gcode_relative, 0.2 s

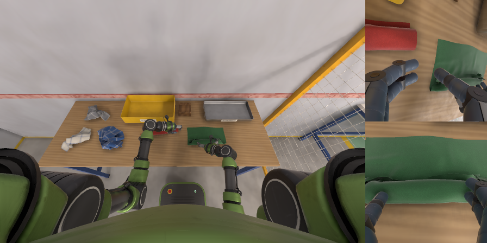R 444 -182 38, 64 1 -77, 9 -99 6, 118, tips 0 -68 145, 12 67 147, -12 67 147. L 516 39 96, 26 -41 -87, 9 -89 45, 24, tips 0 21 145, 12 -20 147, -12 -20 146. Base. Head 0 58. Camera 101 0 881, 53 0 -85, 0 -100 0

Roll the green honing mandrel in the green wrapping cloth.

T1 G91 G1 X5.9 Y0.0 Z1.4 A0.0 B0.0 C0.0 S117.9
T2 G91 G1 X0.0 Y0.0 Z0.0 A0.0 B0.0 C0.0 S24.1
